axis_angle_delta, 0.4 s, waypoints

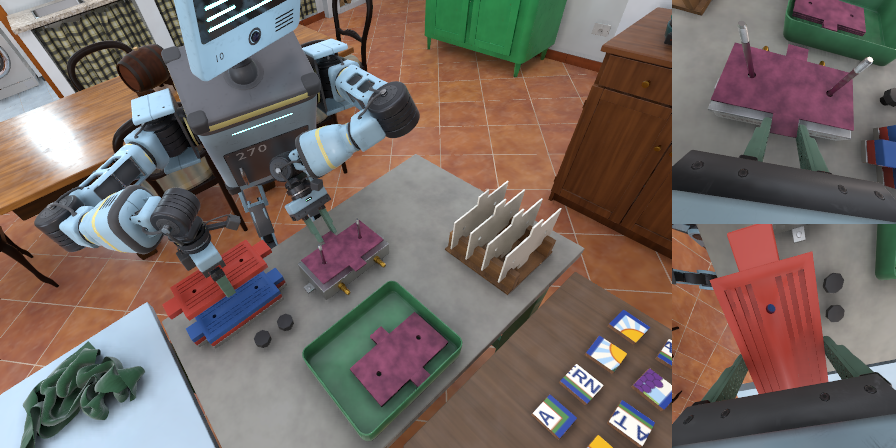R 490 -237 158, 0 0 -100, 97 25 0, 100. L 415 43 62, 62 15 -77, 25 -97 1, 35. Base. Camera 1068 -92 810, -66 17 -73, 39 91 -14

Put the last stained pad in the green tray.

right position: 0.0 0.0 0.1; gripper: 9.0
left position: 0.0 0.0 6.3; rotation: 0.04 -1.00 0.05 0.4; gripper: 2.5
base: 0.0 0.0 0.0
